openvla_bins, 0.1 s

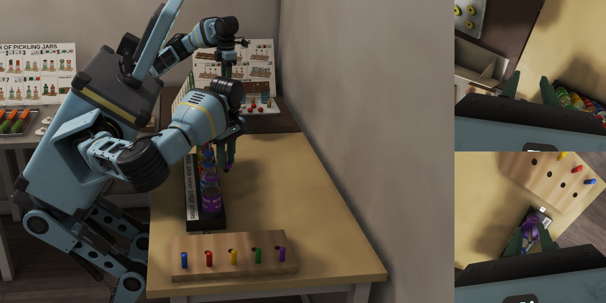R -4 28 1320, -1 89 45, -62 35 -70, 31. L -4 -286 1865, -1 89 45, 33 43 -84, 42. Base. Camera 861, 1 -89 -46

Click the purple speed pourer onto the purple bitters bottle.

119 127 135 128 128 128 2 128 128 128 128 128 128 97 128 128 128
